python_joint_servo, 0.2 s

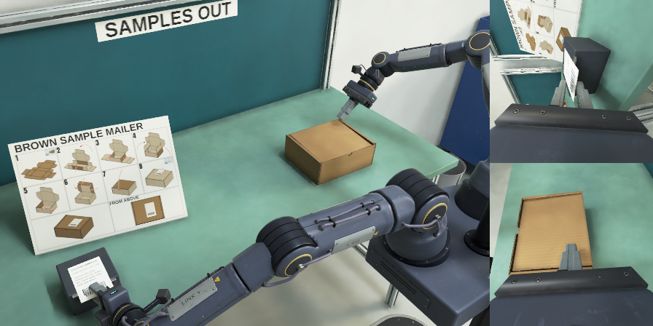R joints 20 56 29 70 1 57 -91, 598 -87 132, 2 71 -71, 100 -4 0, 0. L joints 86 68 7 31 -104 -64 -27, 339 860 82, 94 21 -25, -26 0 -97, 20. Torso joints 570. Base. Camera -385 938 923, 68 -44 -59, -53 -85 2
right.servo_j([0.342, 0.983, 0.514, 1.222, 0.020, 0.993, -1.590])
right.gripper.move(0.000)
left.servo_j([1.495, 1.178, 0.127, 0.532, -1.808, -1.123, -0.473])
left.gripper.move(0.020)
torso.move(0.570)
base.move(0.000, 0.000, 0.000)

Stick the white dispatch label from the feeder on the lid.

left.servo_j([1.493, 1.187, 0.124, 0.517, -1.811, -1.126, -0.464])
